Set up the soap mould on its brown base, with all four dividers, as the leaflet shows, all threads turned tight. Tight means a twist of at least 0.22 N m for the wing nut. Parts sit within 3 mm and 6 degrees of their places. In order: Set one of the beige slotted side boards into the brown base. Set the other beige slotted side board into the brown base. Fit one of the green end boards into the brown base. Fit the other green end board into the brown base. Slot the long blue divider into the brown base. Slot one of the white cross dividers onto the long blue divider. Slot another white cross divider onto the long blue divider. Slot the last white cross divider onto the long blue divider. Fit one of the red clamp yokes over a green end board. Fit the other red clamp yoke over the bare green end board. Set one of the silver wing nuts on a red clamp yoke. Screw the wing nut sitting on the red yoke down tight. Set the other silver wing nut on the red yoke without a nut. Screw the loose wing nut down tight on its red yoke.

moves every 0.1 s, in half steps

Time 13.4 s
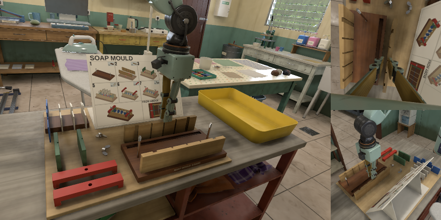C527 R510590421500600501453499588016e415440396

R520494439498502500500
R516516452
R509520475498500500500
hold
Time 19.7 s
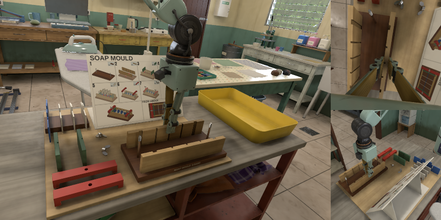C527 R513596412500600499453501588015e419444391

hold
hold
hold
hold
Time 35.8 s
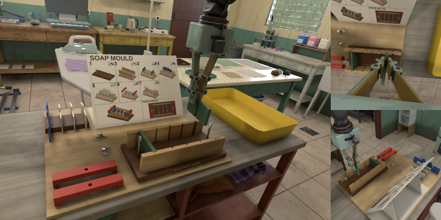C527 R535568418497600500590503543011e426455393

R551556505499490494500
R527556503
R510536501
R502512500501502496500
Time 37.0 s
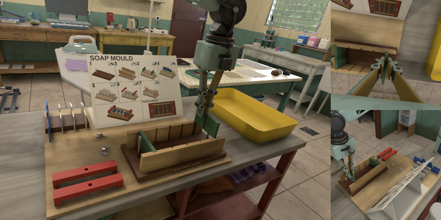C527 R543579418500600500589500546011e431465394

R500512500
R500512500
R500512500
R500510500
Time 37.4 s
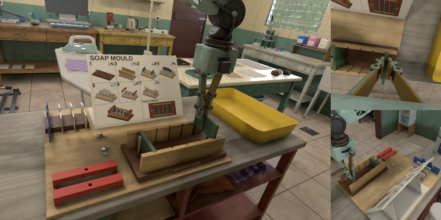C527 R543582418500600500589500546011e432466394

R500510500
R500510500
R500510500
R500510500
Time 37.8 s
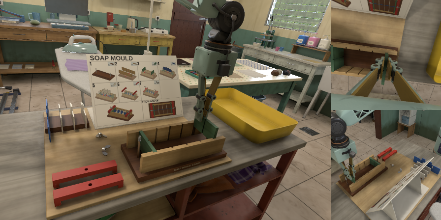C527 R543584418500600500589500546011e432467394

R500510500
R500510500
R500510500
R500510500
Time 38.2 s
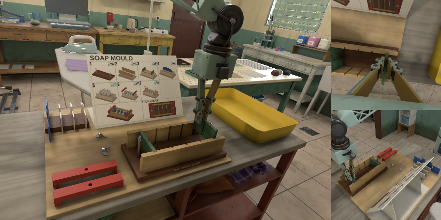C527 R543587418500600500589500546011e432468394

R500510500
R500510500
R500510500
R500510502
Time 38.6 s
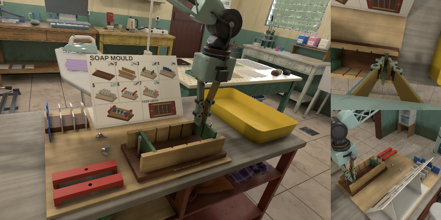C527 R543589418500600500589500546011e433469394

R500510502
R500510500
R500512498
R500512500
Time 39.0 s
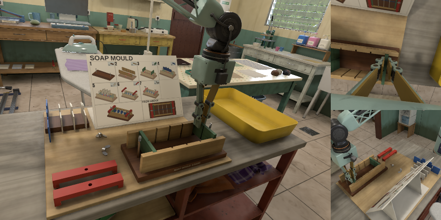C527 R543591419500600500589500546011e433470394

R500512500
R500510500
R500510500
R500510500
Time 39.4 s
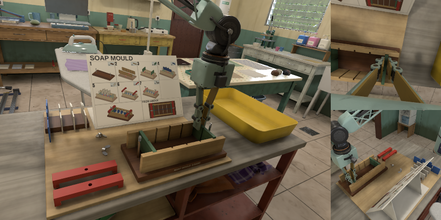C527 R543593419500600500589500546011e434471394

R500510500
R500506500
hold
R500502500
hold
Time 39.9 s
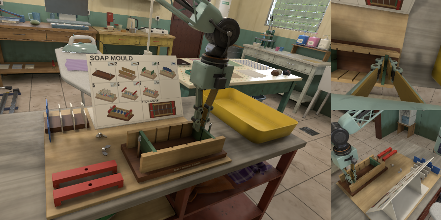C527 R543595419500600500589500546011e434471394

R500502500500500500517
hold
hold
hold
hold
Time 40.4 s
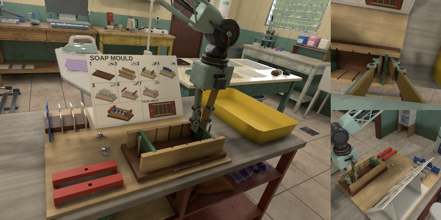C527 R543595419500600500589500546028e434471394

hold
R500496500
R500478500
R496456501500500500495
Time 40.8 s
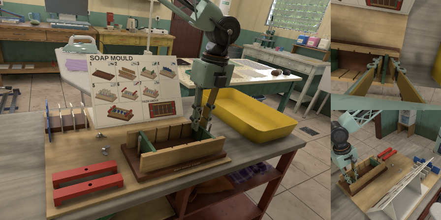C527 R543592419500600500589500546028e434470394

R476442501
R452442500
R421454500
R395472500
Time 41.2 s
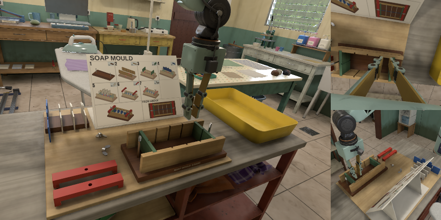C527 R530582419501600500589499546023e425454394

R381488499
R379494500
R377498500
R377500500499500506497
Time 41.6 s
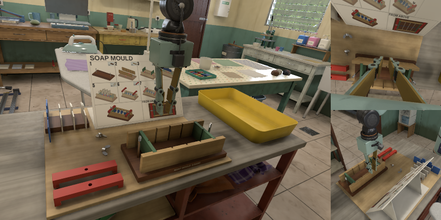C527 R504581419503600500589498546023e409432393

R375500500
R377502500
R377500500
R377500500
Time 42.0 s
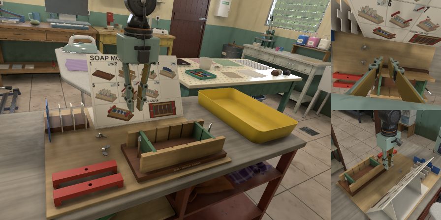C527 R477582419502600500589498546020e395417393

R377500502
R379500500
R377502500
R377502500
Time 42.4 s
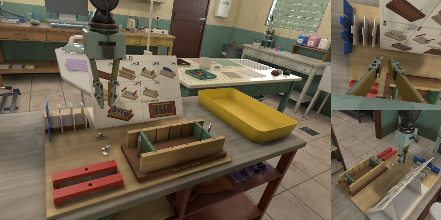C527 R454582419502600500589498546020e380406394

R379502500
R379502500
R377502502
R377502502
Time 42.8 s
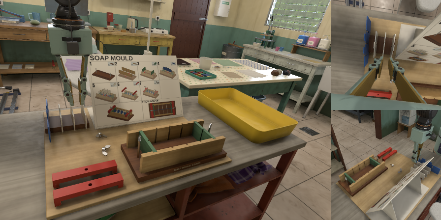C527 R424582419502600500589498546020e367398394

R381504499
R385508501
R409516500
R437522500
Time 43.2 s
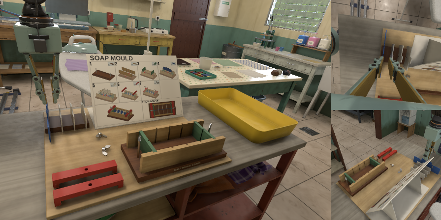C527 R401584419502600500589498546020e356393396

R470518500
hold
hold
R504502501500500502500
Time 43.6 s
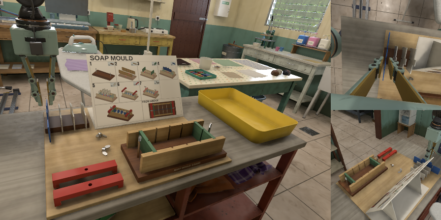C527 R399586419501600500589500546020e357393397

hold
R500500500
R500502500
R500516500
R500534500
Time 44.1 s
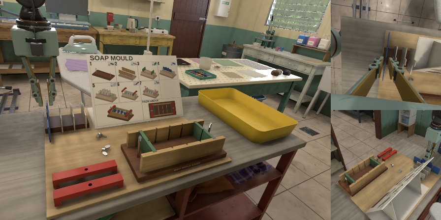C527 R399587419500600500589500546020e358394398

R500540500
R500538500
R500534500
R500532500
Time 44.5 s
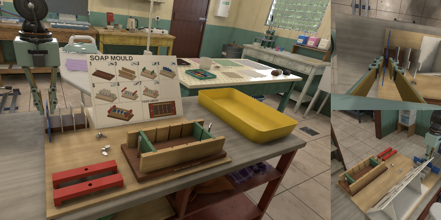C527 R399596419500600500589500546020e366399402

R500520500
R500508500
hold
R498500500500500500480
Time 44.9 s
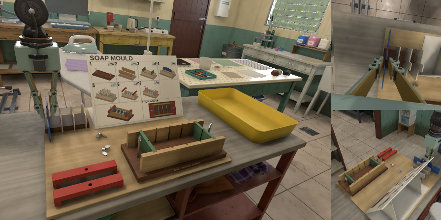C527 R399598419500600500589500546020e368401403

hold
R500500500
hold
hold
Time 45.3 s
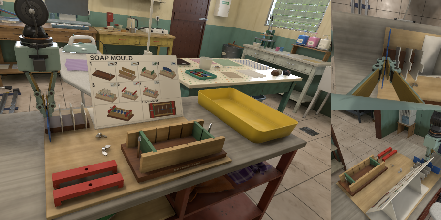C527 R399598419500600500589500546003e368401403

hold
hold
hold
R500476500
R500448500
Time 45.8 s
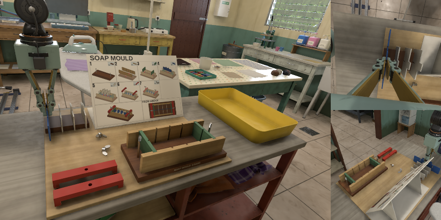C527 R399595419500600500589500546003e367400402

R504416498
R515404494
R542406478498504502500
R572424464500512502500
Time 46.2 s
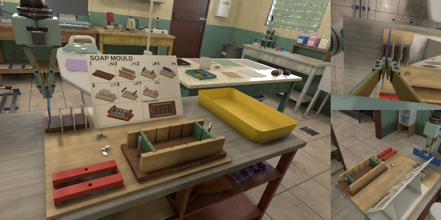C527 R405576416501600500590499544003e351390392

R597452453500526502500
R608472448498536500500
R615486453496542499500
R619490456496548497500
